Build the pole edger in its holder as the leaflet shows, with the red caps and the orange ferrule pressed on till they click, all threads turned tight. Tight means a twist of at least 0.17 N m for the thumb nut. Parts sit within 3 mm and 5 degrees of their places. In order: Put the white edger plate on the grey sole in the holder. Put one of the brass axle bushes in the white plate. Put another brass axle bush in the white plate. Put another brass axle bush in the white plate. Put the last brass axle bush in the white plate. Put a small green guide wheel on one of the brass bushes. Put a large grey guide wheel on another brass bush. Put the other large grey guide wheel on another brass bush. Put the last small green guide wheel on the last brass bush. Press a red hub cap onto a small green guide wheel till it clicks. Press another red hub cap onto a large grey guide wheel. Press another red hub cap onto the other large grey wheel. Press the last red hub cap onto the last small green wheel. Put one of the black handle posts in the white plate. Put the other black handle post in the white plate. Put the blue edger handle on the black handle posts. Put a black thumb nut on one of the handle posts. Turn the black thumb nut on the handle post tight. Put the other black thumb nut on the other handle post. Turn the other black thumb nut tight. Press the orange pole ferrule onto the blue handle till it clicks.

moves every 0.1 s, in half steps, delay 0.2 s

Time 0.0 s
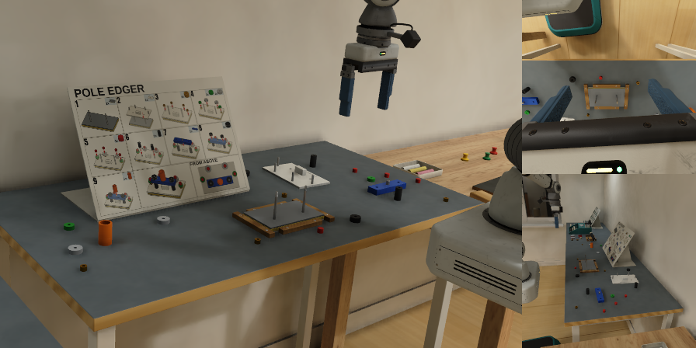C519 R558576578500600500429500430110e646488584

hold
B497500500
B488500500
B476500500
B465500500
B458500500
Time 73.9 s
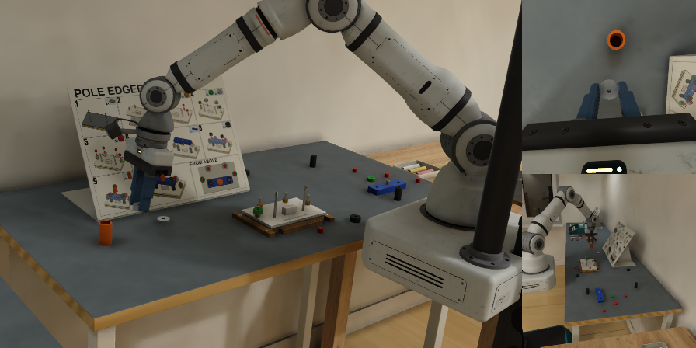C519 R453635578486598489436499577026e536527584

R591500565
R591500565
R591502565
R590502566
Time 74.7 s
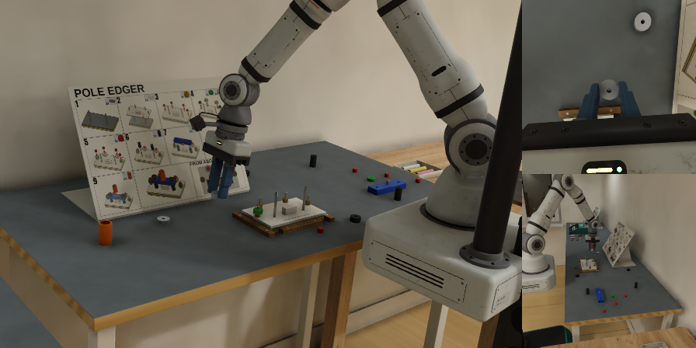C519 R491635605486598489436499577026e556509597

R579506557
R566512547
R542514530
R521514516
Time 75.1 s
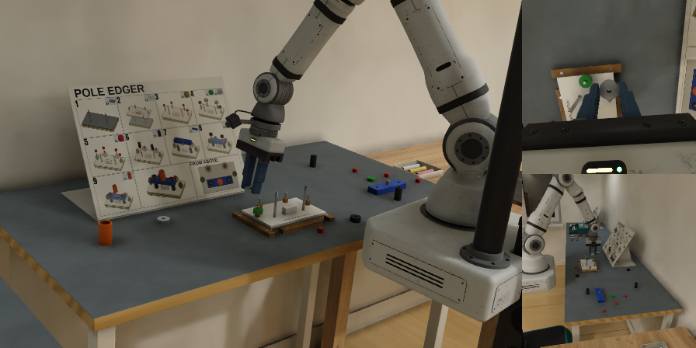C519 R508636618486598489436499577026e565504604

hold
R501504502
R500500500
hold
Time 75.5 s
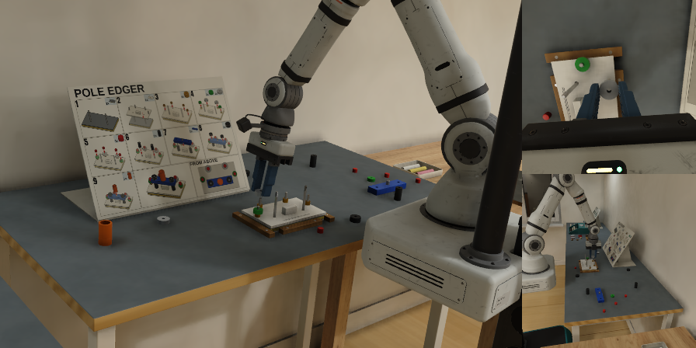C519 R512639621487599490436500577026e567504606

hold
R500502500
R502504499
R500508500
R500510500
R500510500
R500510500
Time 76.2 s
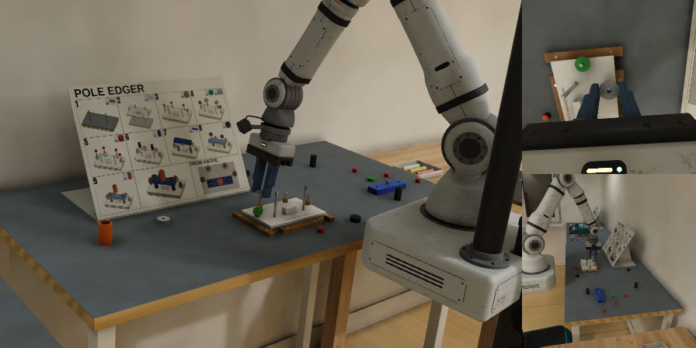C519 R512640621487599490436500577026e566504607

R500510500
R500510500
R500508500
R502508499
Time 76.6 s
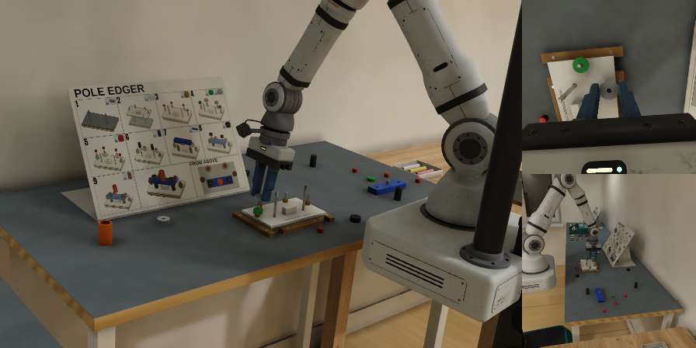C519 R512642621487599490436500577026e564505607

R500510500
R500510500
R500506500
hold
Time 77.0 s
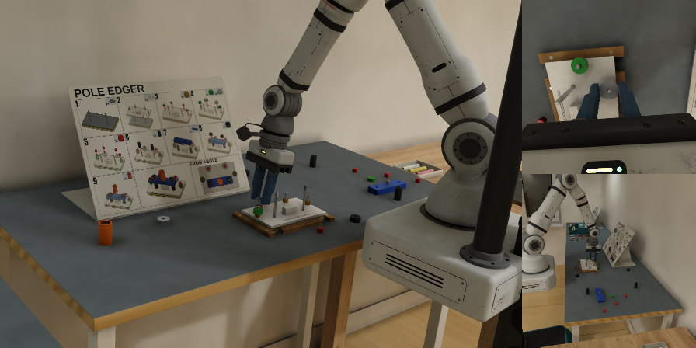C519 R512644621487599490436500577026e563506608

hold
hold
R500500500500500500510
hold
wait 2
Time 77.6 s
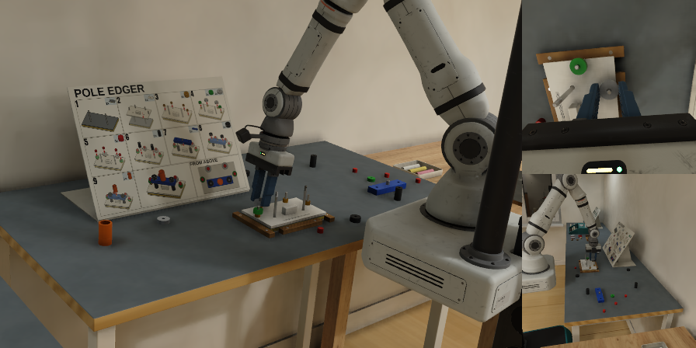C519 R512645621487599490436500577026e562507608

hold
hold
R500494500
R500482500
R489472496502500499505
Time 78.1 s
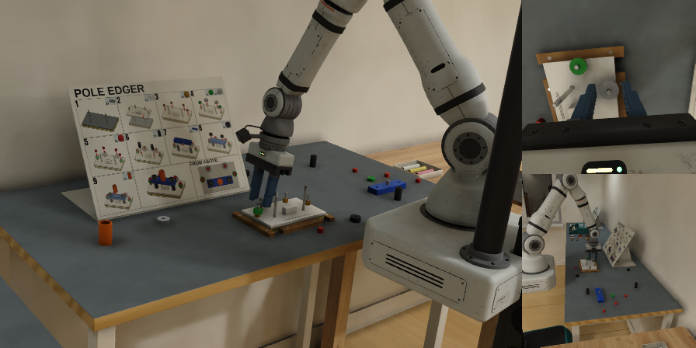C519 R512645621487599490436500577036e562507608

R473466489
R448472480502500496500
R427488474503500495500
R412502468505500493500
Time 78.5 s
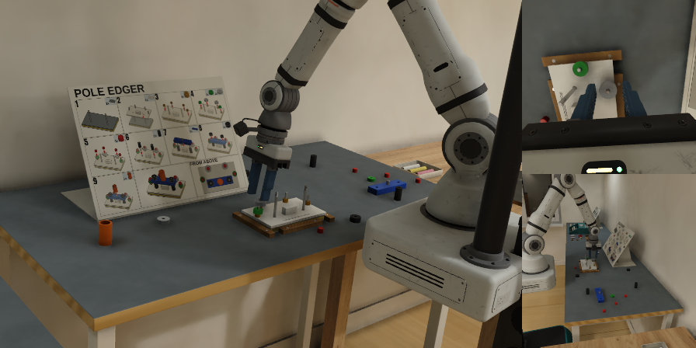C519 R510640620487599490436499577036e564505606

R404508464507500492500
R403510463505500493500
R403510463506500495500
R403510463506500495500
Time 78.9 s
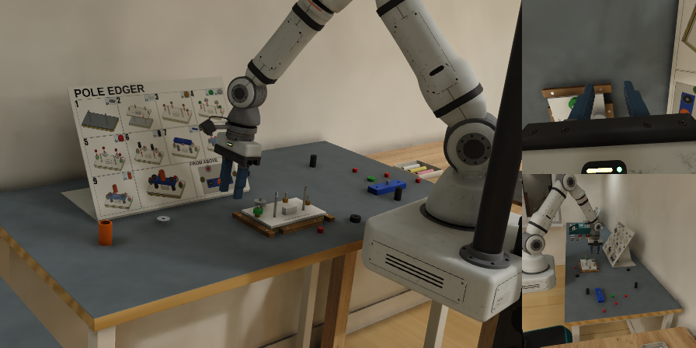C519 R493639614492599494436500577041e555510601

R403510463505500493500
R411514466505500493500
R425518473505500496500
R447520479503500497500
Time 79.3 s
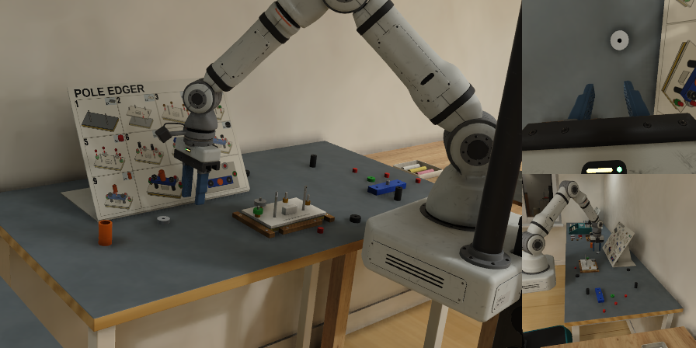C519 R472641606497600498436500577041e542521596

R469516487
R486510496
R497504500
hold
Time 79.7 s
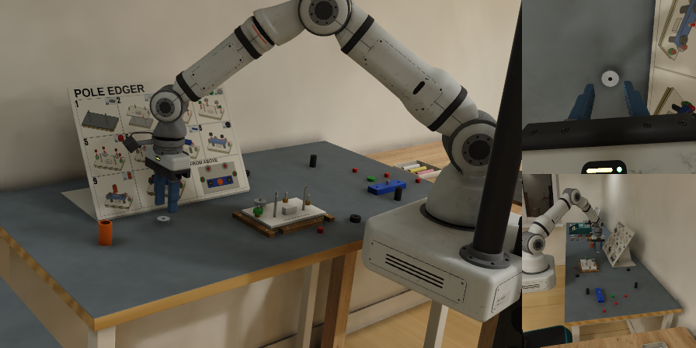C519 R460644601500600500436500577041e534531593

hold
hold
R500512500
R500526500
R501532502
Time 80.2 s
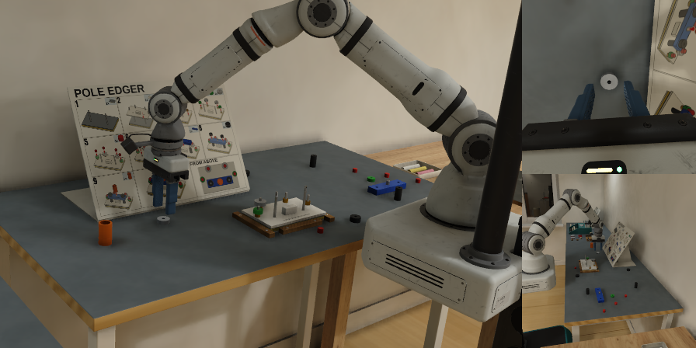C519 R460645601500600500436500577041e534532593

R501526502
R500518500
R499510498
R500504500
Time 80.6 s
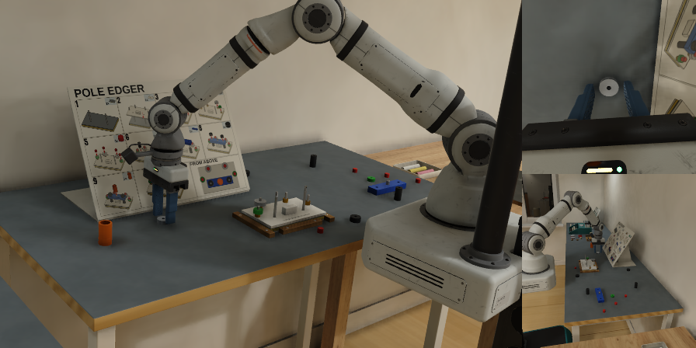C519 R460651601500600500436500577041e532534594

hold
R500500500500500500460
R500500500500500500460
R500500500500500500460
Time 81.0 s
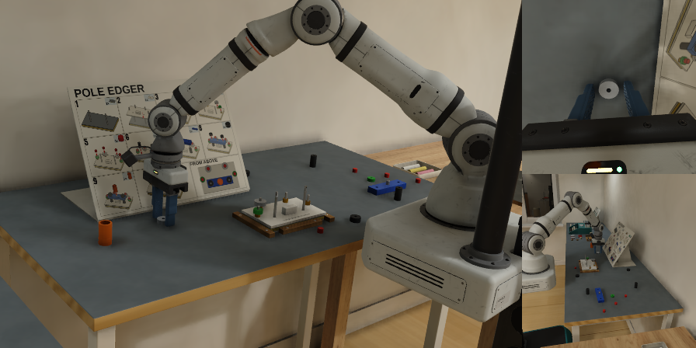C519 R460652601500600500436500577041e531535594

R500500500500500500466
hold
hold
hold
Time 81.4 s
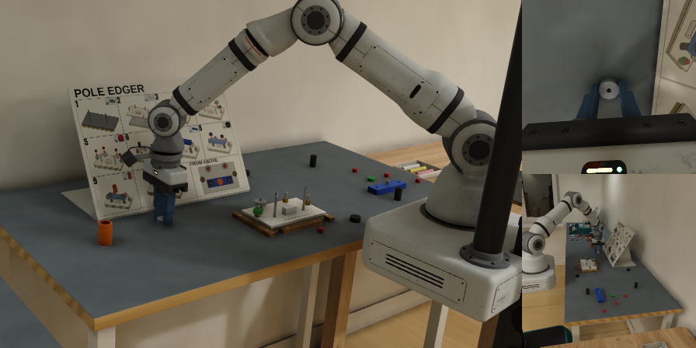C519 R460652601500600500436500577027e531535594

hold
R503488500
R507476502
R520462509
R538458518
R559464529
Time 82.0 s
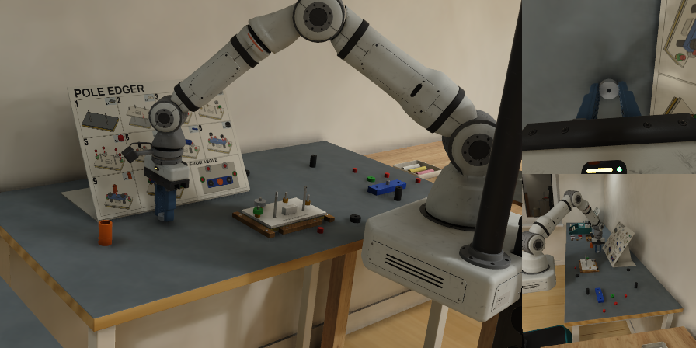C519 R461649602500600500436500577027e532534594

R579472537
R591478542
R593480546502500499500
R595484547
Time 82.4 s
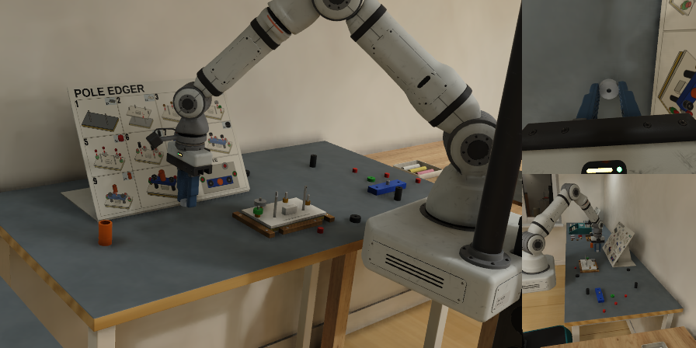C519 R474642608499600500436500577027e540523596

R595484544
R595482544
R593482546
R595484547
